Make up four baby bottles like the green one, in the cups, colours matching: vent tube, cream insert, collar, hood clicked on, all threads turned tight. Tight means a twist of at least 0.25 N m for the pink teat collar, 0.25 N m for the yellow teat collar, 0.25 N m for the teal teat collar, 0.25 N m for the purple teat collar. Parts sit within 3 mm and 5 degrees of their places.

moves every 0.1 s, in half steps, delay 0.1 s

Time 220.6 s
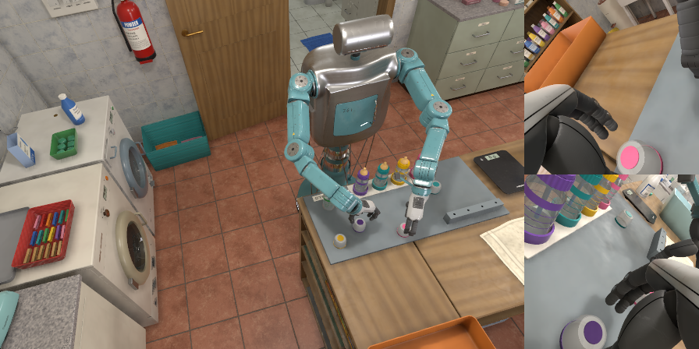C550 R573779421499600499597501524059t515510624i521583625m504584625e518735474 L615779413500600500528500596059t516490624i521416626m504416625e654723500

R499526502
R499538502
R500542500t500503500i500496500m500497500
R500538500t500505500i500494500m500495500
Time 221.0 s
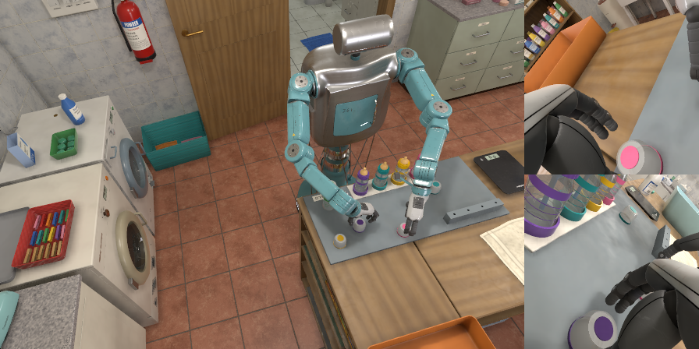C550 R573787422499600499597501524056t515511624i521581625m504583625e519738475 L615779413500600500528500596059t516490624i521416626m504416625e654723500

R500530500m500495500
R500516500t500504500i500495500m500495500
R500506500t500504500i500495500m500495500
R500500500t500504500m500495500
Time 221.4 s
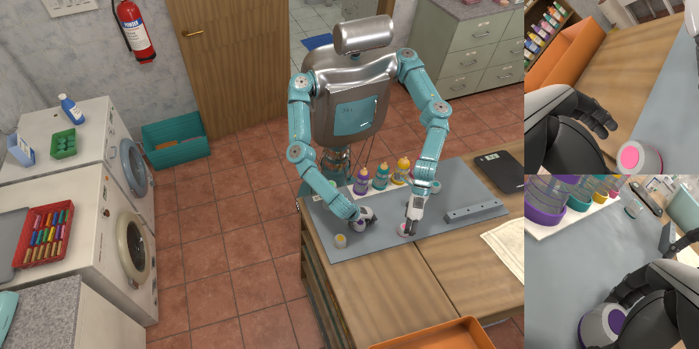C550 R573790422499600499597501524046t515515624i521576625m504577625e520739475 L615779413500600500528500596059t516490624i521416626m504416625e654723500

Rt500499500i500501500m500495500
Rm500495500
R500496500t500507500i499496500m500498500
R500482500t502525495i499485497m500495498
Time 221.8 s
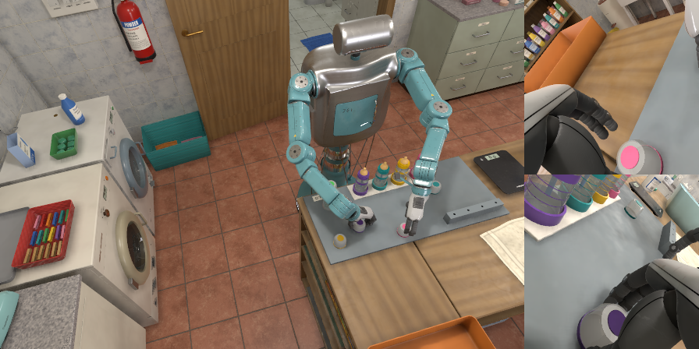C550 R573790422499600499597501524045t515515624i521576625m504573626e520739475 L615779413500600500528500596059t516490624i521416626m504416625e654723500

R500464500500502500500t503539489i499476494m500490496
R501442504500506500500t504541486i499474492m501487495
R503426511500510500500t504541485i499472491m501485495
R504414522500516500500e456484501
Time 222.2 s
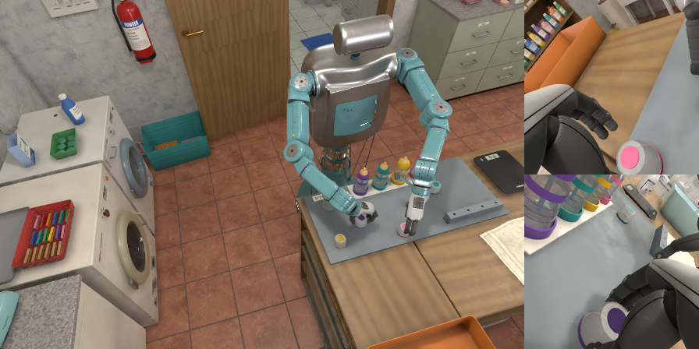C550 R574779423499600499598501520040t515519624i521574625m504574625e515737475 L615779413500600500528500596059t516490624i521416626m504416625e654723500

R508410533502520499500
R513414550502524499500
R517424564500530500500
R520438575500532500500
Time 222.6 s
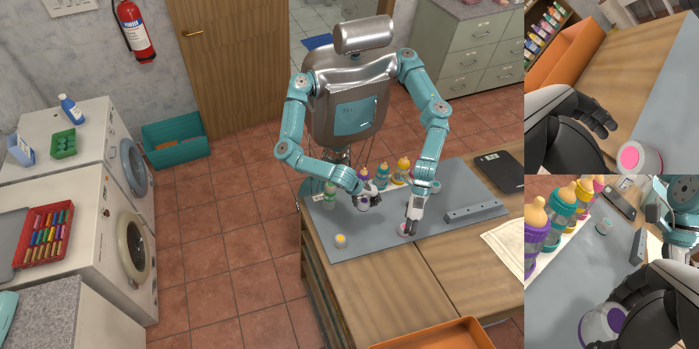C550 R576760433498600499600502502040t515519624i520574625m504574625e505735476 L615779413500600500528500596059t516490624i521416626m504416625e654723500

R521446585501532498500
R523456591502530499500
R523460591502526499500
R524464587502518499500
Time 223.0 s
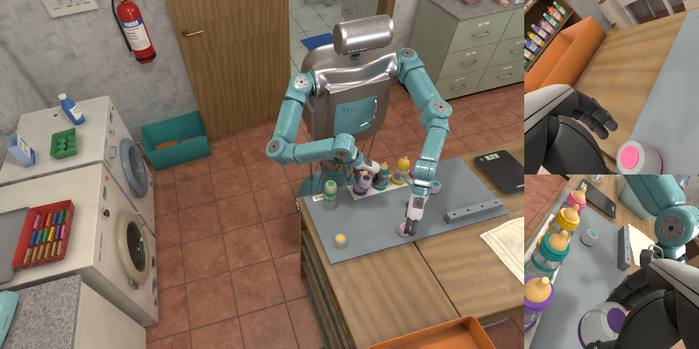C550 R580750452498600499598501480040t515519624i520574625m504574625e499735478 L615779413500600500528500596059t516490624i521416626m504416625e654723500

R522468579502514499500
R517482564502510499500
R512494548
R506510527502502499500
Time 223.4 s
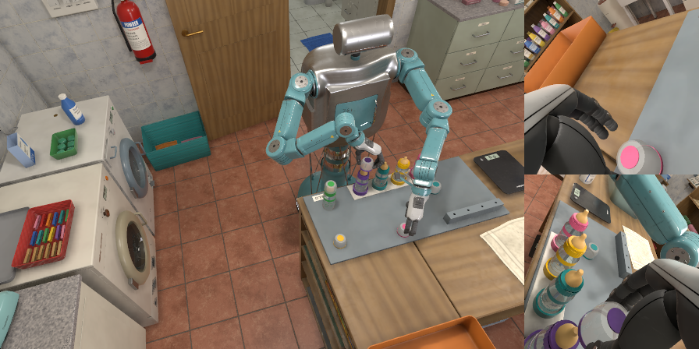C550 R584746466499600499596501473040t515519624i520574625m504574625e500735478 L615779413500600500528500596059t516490624i521416626m504416625e654723500

R503520510
R500516500
R500506500
hold
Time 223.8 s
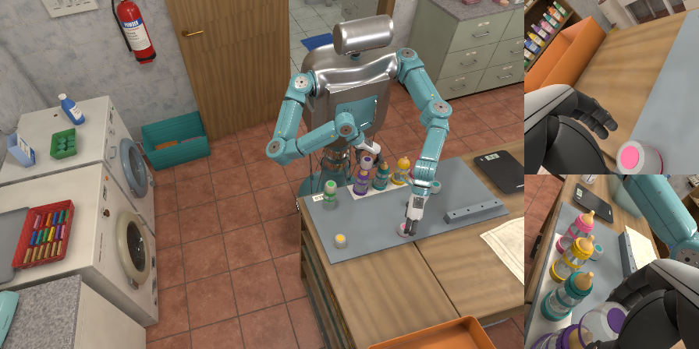C550 R584749467499600500596501472040t515519624i520574625m504574625e500737479 L615779413500600500528500596059t516490624i521416626m504416625e654723500

hold
R498520501 L500514500
R496540499t503540485 L498528499
R496548499 L498538499
R498546501 L498540501t499496500i500503500m500503500
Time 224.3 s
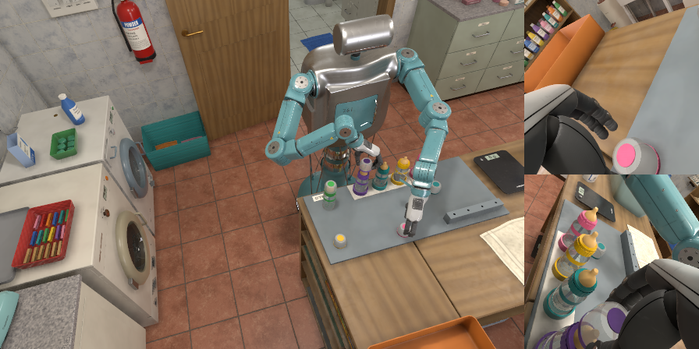C550 R584754467499600500596501472040t515519624i520574625m504574625e497740481 L615783413500600500528500596059t516490624i521416626m504416625e652726500

R501538502 L501538502t499494500i500505500m500505500
R500528500 L500530500m500505500
R500524500 L500516500t500495500i500505500m500505500
R500530500 Lt500496500i500505500m500505500
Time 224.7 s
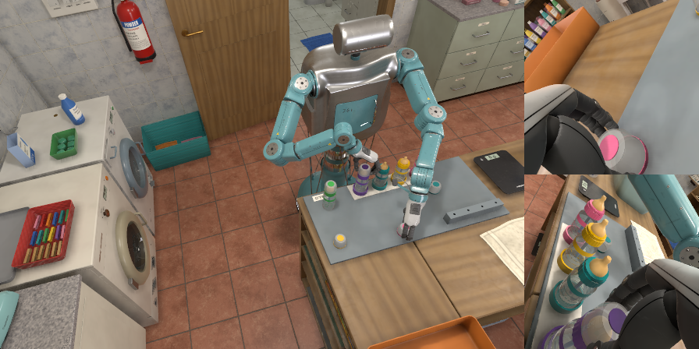C550 R584760467500600499596500472040t514519624i520574625m504574625e496743483 L615790413500600500528500596049t515485624i521421626m504421625e650729501

R500538500 Li500505500m500505500
R498544501 Lt500501500i500501500m500505500
Lt501493499i500505499m500502499
Rt504533491i500481495m500490498 L499500496t502476495i500514497m500506498
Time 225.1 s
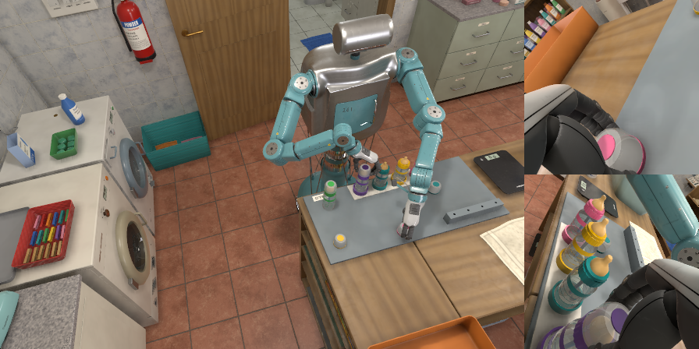C550 R584762467501600498596499472040t513518624i520572624m504572624e496744484 L615790413500600500528500596045t515485624i521424626m504426626e650729501

R496526501t502512498i500493499m500497500 L499490496t503462488i500524493m500510496
R496514501t501500500i500501500m500501500 L501478498t504460486i499526492m501512496
R496502501t500499500m500501500 L506464505t504460486i499528492m501514496
R496492501t500498500i500501500m500502500 L508454514e546472501
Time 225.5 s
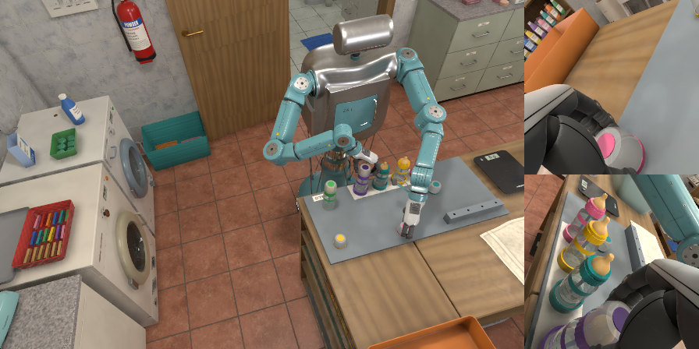C550 R584762467499600500596501472044t513515624i521575624m504574624e496743483 L615786413500600500528500596040t515481624i521425625m504426625e653727501

R498488501t500498500i500502500m500502500 L515448529
Rt501494500i500506501m500506501 L521448544
Rt502492500i500511501m501509501 L529452554
R500498500t502495501i500509501 L530456558
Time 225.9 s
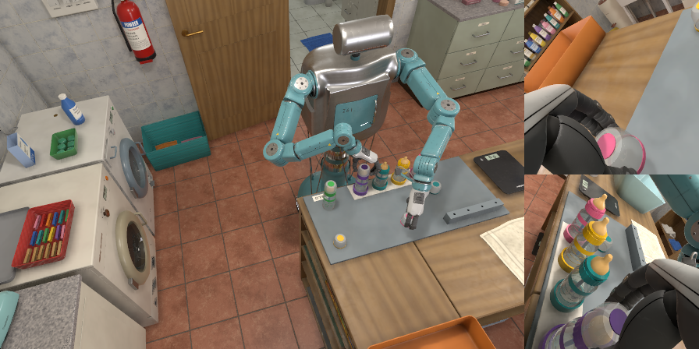C550 R584761467499600500596501472055t514510624i521581625m504580625e496743483 L619775422500600499528500596040t515481624i522426625m504426625e669721504

R500482500t501499500i500504500 L531460562
R499462498i500499500 L531460562
R495442491 L533462563
R490434482t500501500 L534466565e561478538
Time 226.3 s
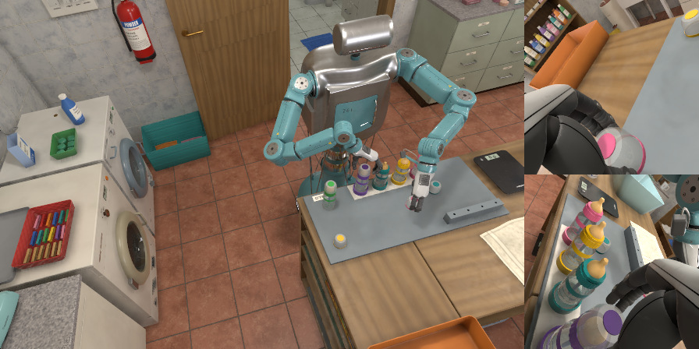C550 R583755467499600500596501472060t515509624i521584625m504584625e498739481 L625767433500600499528501596040t515481624i522426625m504426625e684717511

R481452464500506500500 L534468565e558478541
R471478446500512500500 L532470566e555482544
R462510428500518500500 L532470564e549484544
R457534419500524500500 L534470565e547484546
